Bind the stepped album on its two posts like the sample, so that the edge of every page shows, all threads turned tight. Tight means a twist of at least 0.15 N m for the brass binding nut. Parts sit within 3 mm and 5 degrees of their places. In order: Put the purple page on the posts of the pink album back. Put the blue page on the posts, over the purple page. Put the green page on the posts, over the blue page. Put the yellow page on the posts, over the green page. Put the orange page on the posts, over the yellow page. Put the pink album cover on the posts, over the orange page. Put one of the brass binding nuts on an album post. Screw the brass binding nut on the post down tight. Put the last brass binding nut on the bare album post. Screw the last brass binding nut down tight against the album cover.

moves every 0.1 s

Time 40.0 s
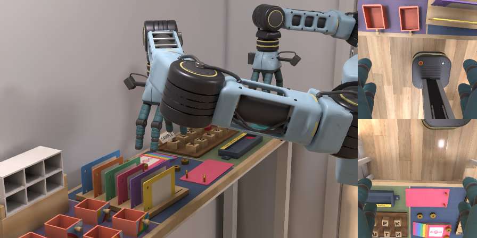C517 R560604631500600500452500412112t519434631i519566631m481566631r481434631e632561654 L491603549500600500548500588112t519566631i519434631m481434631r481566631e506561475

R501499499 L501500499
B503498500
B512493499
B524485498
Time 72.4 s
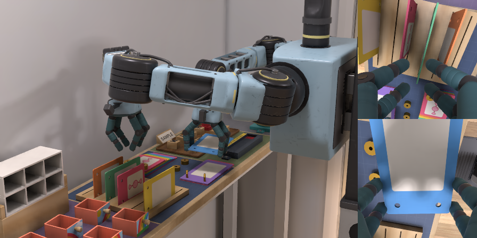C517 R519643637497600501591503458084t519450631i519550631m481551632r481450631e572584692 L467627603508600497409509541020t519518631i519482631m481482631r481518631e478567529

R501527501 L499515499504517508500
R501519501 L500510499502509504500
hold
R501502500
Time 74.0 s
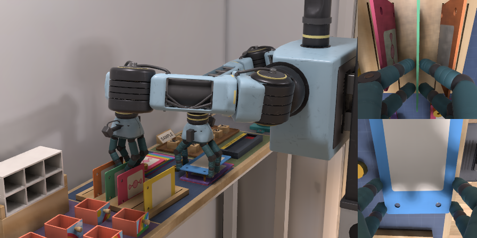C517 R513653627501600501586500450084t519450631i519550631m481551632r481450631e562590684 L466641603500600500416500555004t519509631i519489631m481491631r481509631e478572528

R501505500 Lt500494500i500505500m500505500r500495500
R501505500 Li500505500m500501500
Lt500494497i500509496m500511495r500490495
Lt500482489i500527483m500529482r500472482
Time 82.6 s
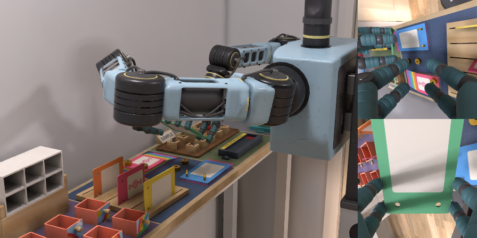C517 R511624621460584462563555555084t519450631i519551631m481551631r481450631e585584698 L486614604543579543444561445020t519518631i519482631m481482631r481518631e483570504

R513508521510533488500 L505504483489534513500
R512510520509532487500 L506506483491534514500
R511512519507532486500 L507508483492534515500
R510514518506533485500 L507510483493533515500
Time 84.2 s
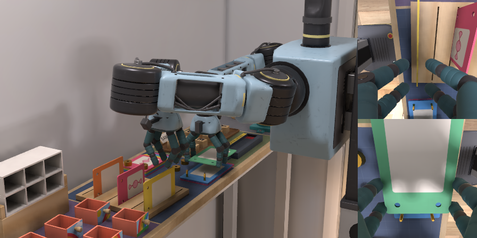C517 R519650637501600499587499451084t519450631i519551631m481551631r481450631e572589692 L491631586500600500416500555020t519518631i519482631m481482631r481518631e481567511

hold
hold
R497500493501500500500 L501508500500500501500
R492500487 L501516500
R488501480 L501521499501500501500
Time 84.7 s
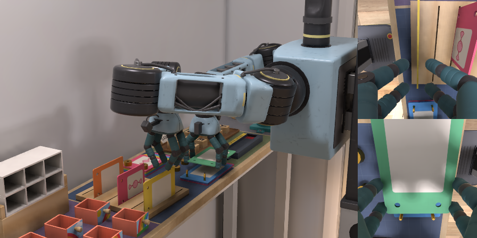C517 R518651636501600500587499451084t519450631i519551631m481551631r481450631e570589690 L492633586499600500416500555020t519518631i519482631m481482631r481518631e481568511

R488502478501500501500 L500521499t500496500i500504500m500504500r500496500
R490503480 L500517499t500491497i500512496m500513496r500487496
R493503484 L501513500t500495500i500504500m500505500r500496500
R495504490 Lt500495501i500503501m500504501r500497501
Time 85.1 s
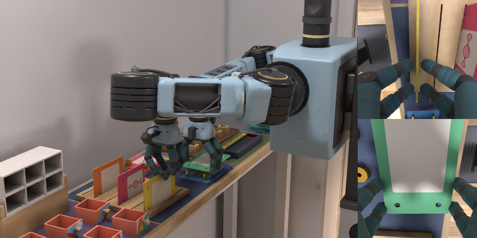C517 R514652629500600501587500451084t519450631i519551631m481551631r481450631e564590686 L491639586499600501416499555008t519512630i519488629m481488630r481512630e480571511

R498504495 Lt500497501i500501502m500502502r500499502
R500505498 Lt500495500i500503501m500504501r500497501
R501505499 L501500499t500495500i500505500m500506500r500495500
R501505499 Lt500496500i500505500r500495500
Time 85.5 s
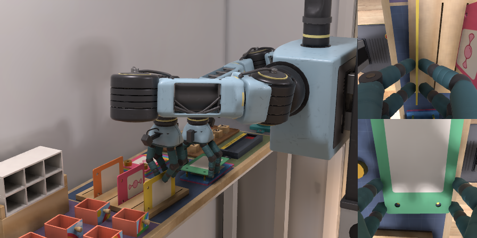C517 R513654627500600501587501451084t519450631i519551631m481551631r481450631e563591684 L491641586499600501416499555001t519507632i519491631m481491632r481509631e480571512

R501505500 Lt500500499i500505500m500501499r500495500
Lt500487493i500518491m500520489r500482491
L501500500t500475483i500534475m500536473r500467475
Lt500467476i500543460m500545459r500458460
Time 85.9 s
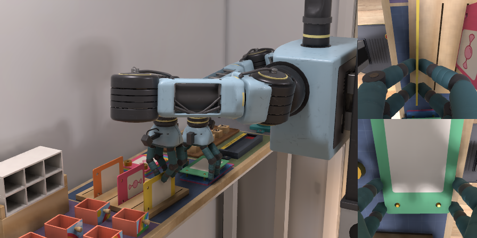C517 R513655627500600501587500451084t519450631i519551631m481551631r481450631e563592684 L491641586499600501416499555000t519505630i519494631m481493631r481505631e480571511

Lt500469477i500542461
Lm500543460
L501498500
R501501500500500499500 L501490500
R501502500 L501480500
R501505499 L501468500
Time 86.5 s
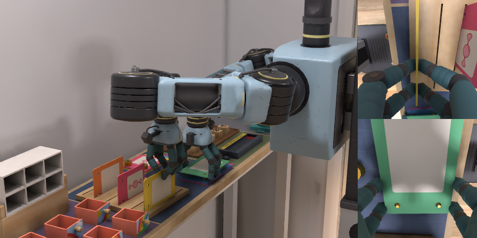C517 R513655628501600501587500451084t519450631i519551631m481551631r481450631e563592684 L491639586499600501416499555000t519505630i519494631m481494631r481505631e480570511

R501507499 L501459501
R501509500 L501454501e504479500
R501508500t500512501i500482501m500481501r500517501 L501452503499499500500e503479502
Rt500504501i500494501m500494501r500506501 L500455505499497499500
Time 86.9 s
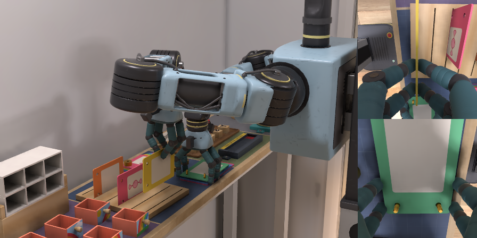C517 R513658627501600501587500451084t519450631i519551631m481551631r481450631e562593684 L491623586499600501416498554000t519505630i519494631m481494631r481505631e482564510

R501502500t500499500i500501500m500501500r500499500 L500460507498494497500
Rt500497500i500503500m500503500r500497500 L499471507497488494500
Rt500495500i500505500m500505500r500495500 L500480507496482492500
R501498500t500494500i500505500m500506500r500494500 L499488507495478490500
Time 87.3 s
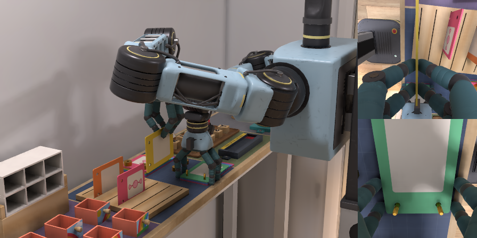C517 R513659627501600501587500451089t519448631i519553631m481553631r481448631e562594684 L491613588503600499411504546000t519505630i519494631m481494631r481505631e482560514

R501495500t500493500i500506500m500507500r500494500 L499491507496476489500
R501484500i500504500m500503500 L499493508497476489500
R501474500500499501500t500498500i500502500r500497500 L499494508498476489500
R502465499501491504500e500480505 L499496509498476488500t500470478i500542460
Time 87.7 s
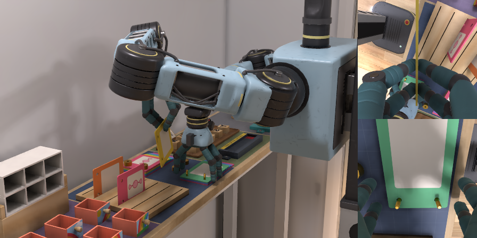C517 R513655627501600501587500451103t519440631i519560631m481560631r481441631e563592684 L491609591519598497403519516000t519505630i519494631m481494631r481505631e481560517

R502461499503482507500 L499497509499476488500
R501461499504474511500 L499499510500476488500
R501462498504470513500 L498500511502476489500
R501463498503468514500 L498502512502476489500e500503495
